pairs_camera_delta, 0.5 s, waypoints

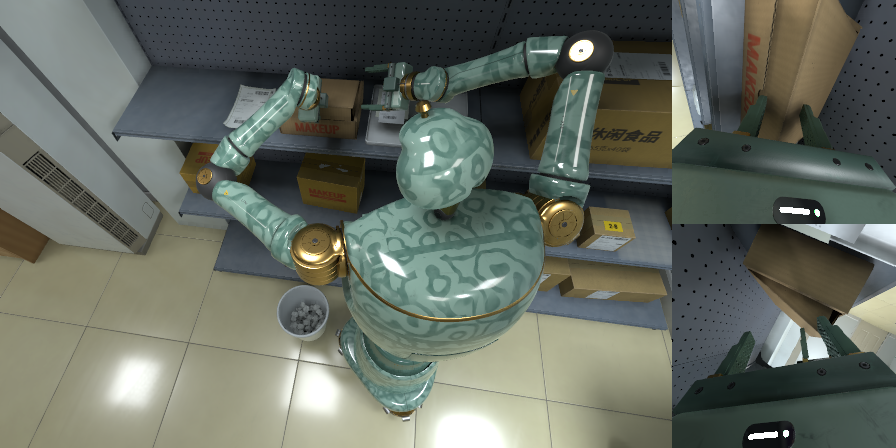R 91 -376 993, -76 -19 62, -10 98 19, 88. L -54 -335 1019, 14 -13 98, 8 -99 -14, 47. Base. Camera 1932, -5 -48 -87

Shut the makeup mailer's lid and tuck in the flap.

R: position x=+0 y=+0 z=+0 | L: position x=-2 y=+18 z=-3 rotation rx=-14.0 ry=-1.6 rz=+1.8 grip=+38
